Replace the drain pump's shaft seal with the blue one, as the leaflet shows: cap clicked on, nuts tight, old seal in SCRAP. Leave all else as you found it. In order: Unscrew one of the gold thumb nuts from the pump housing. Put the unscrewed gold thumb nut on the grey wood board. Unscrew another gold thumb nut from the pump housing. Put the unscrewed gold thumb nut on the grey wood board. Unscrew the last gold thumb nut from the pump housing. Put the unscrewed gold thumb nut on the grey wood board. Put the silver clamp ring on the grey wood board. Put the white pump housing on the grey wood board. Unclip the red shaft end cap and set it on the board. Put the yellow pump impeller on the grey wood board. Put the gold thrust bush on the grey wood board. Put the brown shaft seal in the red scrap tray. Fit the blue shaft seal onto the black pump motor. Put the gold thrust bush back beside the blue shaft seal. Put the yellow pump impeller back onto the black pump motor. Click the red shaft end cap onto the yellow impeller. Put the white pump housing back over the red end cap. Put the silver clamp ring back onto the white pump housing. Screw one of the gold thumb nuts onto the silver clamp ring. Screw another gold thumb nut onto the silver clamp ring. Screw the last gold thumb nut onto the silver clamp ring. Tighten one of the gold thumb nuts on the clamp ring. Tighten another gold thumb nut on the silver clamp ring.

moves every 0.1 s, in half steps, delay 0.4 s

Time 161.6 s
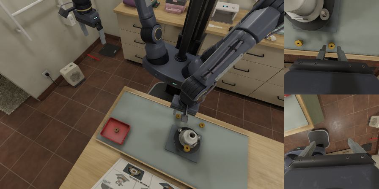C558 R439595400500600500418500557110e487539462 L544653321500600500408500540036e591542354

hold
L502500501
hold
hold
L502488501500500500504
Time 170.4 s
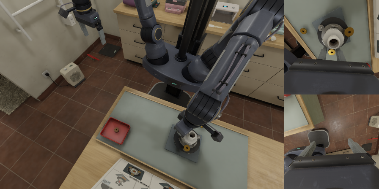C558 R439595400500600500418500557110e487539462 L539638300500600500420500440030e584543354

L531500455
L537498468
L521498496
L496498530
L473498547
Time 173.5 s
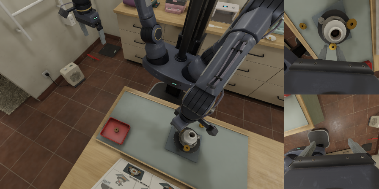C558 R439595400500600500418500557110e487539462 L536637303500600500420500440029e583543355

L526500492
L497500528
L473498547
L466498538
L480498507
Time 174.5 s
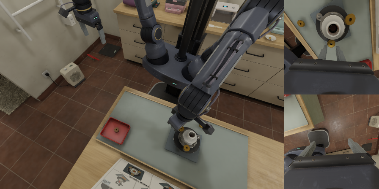C558 R439595400500600500418500557110e487539462 L536638301500600501420501440030e582543354

hold
L502498504
hold
L501496503
L501484503
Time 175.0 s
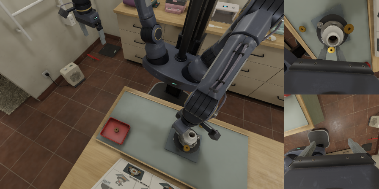C558 R439595400500600500418500557110e487539462 L539638298500600500420500440029e583543353

L503466502500504500500
L516448505500518500500
L531438511500534500507
L558448520500544500500
L581466529500550500500
L595488532500554500500
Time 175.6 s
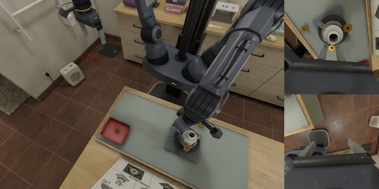C558 R439595400500600500418500557110e487539462 L541630299500600500415500447029e586542355

L593510531500552500500
L579540528501552498500
L561566522501552498500
L542580515500550500500
L529582510500546500500
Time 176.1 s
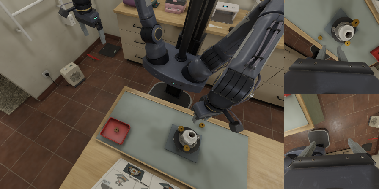C558 R439595400500600500418500557110e487539462 L561625306500600500401500487036e606539364

L515572506500540500500
L507556504500532500500
L503538502498520499500
L503522502498512499500
L501510503
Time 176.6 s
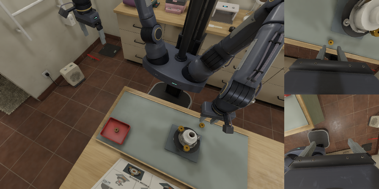C558 R439595400500600500418500557110e487539462 L571644309500600500404500530036e606540362

hold
hold
hold
L502518501
L502536501
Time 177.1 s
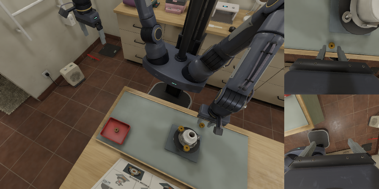C558 R439595400500600500418500557110e487539462 L571650309500600500408500540036e604540359

L502536501
L502522501499500502479
L501510503
L502502501
L502500501
L502500501
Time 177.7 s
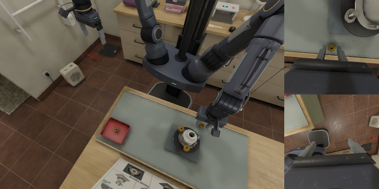C558 R439595400500600500418500557110e487539462 L571656309500600500408500540036e601542355

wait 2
L502488501500500500504
L502474501500506500500
L498448499500526500500
L494428494500550500500
L487416483500566500500
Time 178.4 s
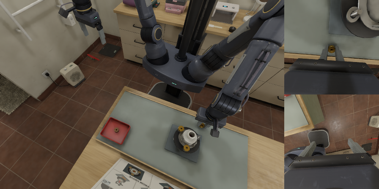C558 R439595400500600500418500557110e487539462 L571657309500600500408500540022e601542355

L479414469501572498500
L466430452501574498500
L457448440500572500500
L457470440500564500500
L461488447500554500500
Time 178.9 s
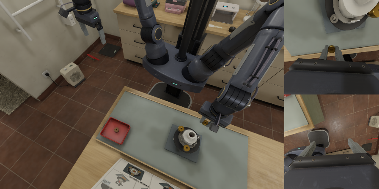C558 R439595400500600500418500557110e487539462 L569641306500600500430500571023e607540361

L475504467499538502500
L489512484499526502500
L498510496
hold
hold
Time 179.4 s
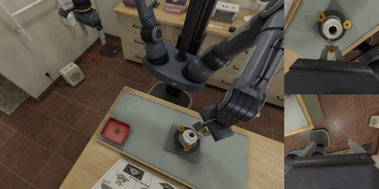C558 R439595400500600500418500557110e487539462 L558632291500600501483499599023e599543351

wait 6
L502502501
L501504503
L502506504
L502504504
L502502501
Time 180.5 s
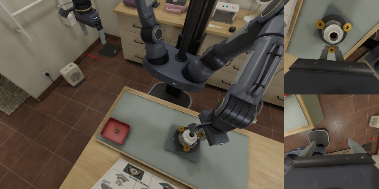C558 R439595400500600500418500557110e487539462 L558633291500600500488500599023e599544350

hold
hold
hold
L502506501
L501512503
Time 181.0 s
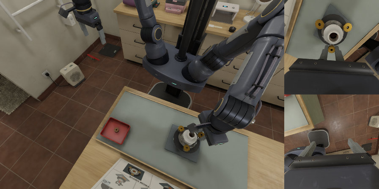C558 R439595400500600500418500557110e487539462 L558635291500600500488500599023e598544350

L501514503
L502510501500500500510
L502504501500502500507
hold
L501500503500500500500
L500500500
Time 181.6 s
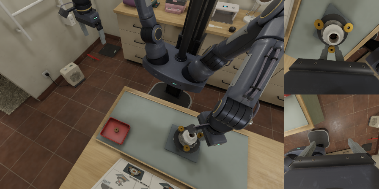C558 R439595400500600500418500557110e487539462 L558637291500600500488500599023e598545349

L491500495
L491500492
L518500497
L548498505
L546498513
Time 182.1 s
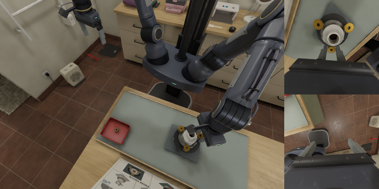C558 R439595400500600500418500557110e487539462 L557638290500600500488500599030e597545348

L515498518
L472498512
L446498501
L458500489
L487500487
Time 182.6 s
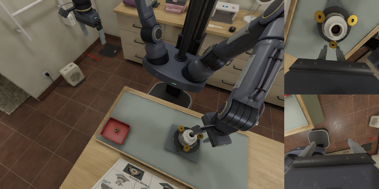C558 R439595400500600500418500557110e487539462 L563638291500600500488500599030e601544351

L530498492
L555498505
L547498514
L515498518
L471498511
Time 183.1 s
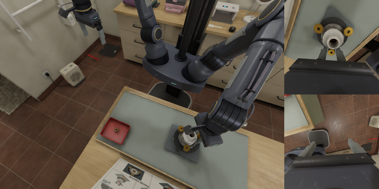C558 R439595400500600500418500557110e487539462 L556638290500600500488500599030e597545348

L447498499
L458500489
L487500487
L530498492
L555498505
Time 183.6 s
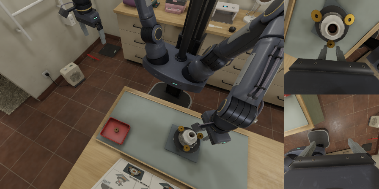C558 R439595400500600500418500557110e487539462 L559638292500600500488500599030e598544349

L545498515
L513498517
L472498509
L447498499
L458500489
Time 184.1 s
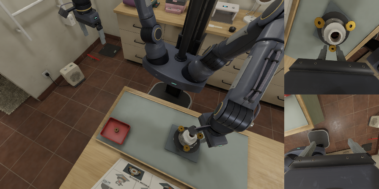C558 R439595400500600500418500557110e487539462 L562638291500600500488500599029e601544350

L487500487
L530498492
L555498505
L547498514
L513498517
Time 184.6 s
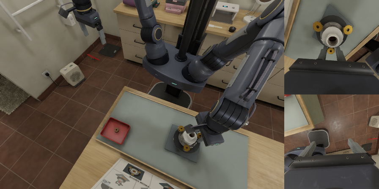C558 R439595400500600500418500557110e487539462 L555638290500600500488500599030e597545348

L472498512
L447500499
L458500489
L487498487
L530498492
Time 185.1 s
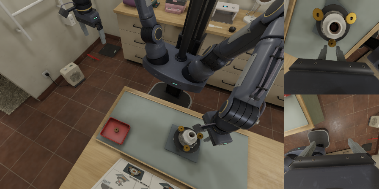C558 R439595400500600500418500557110e487539462 L562638292500600500488500599030e600544350

L555498505
L545498515
L512500519
L471500511
L448498497e466506487
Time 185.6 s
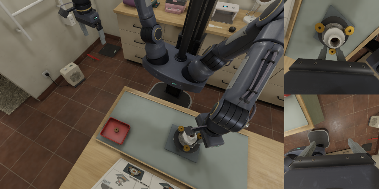C558 R439595400500600500418500557110e487539462 L561638290500600500488500599030e599545349

L458498489
L487498487
L530498492
L555498505
L546498513
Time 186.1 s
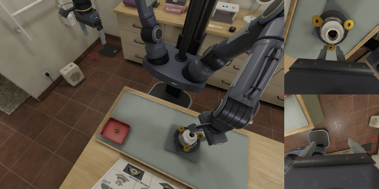C558 R439595400500600500418500557110e487539462 L556638291500600500488500599030e596545349

L513500517
L471500511
L447498499
L458498489
L487498487
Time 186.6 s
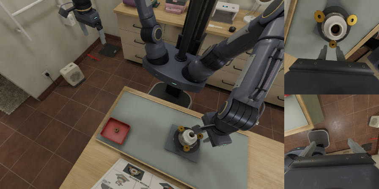C558 R439595400500600500418500557110e487539462 L563638291500600500488500599030e600544351

L530498492
L555498505
L545498515
L513498517
L471500511
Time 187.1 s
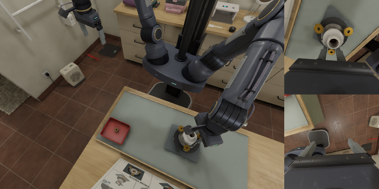C558 R439595400500600500418500557110e487539462 L556638290500600500488500599030e597545348

L447500499
L458500489
L487498487
L530498492
L555498505
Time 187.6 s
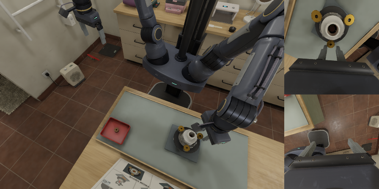C558 R439595400500600500418500557110e487539462 L560638292500600500488500599030e598544350

L546498513
L516498516
L471500511
L446500501
L458500489
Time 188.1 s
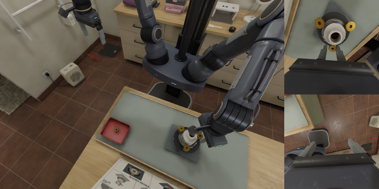C558 R439595400500600500418500557110e487539462 L562638291500600500488500599030e600544350

L483498485
L500498488
hold
hold
hold
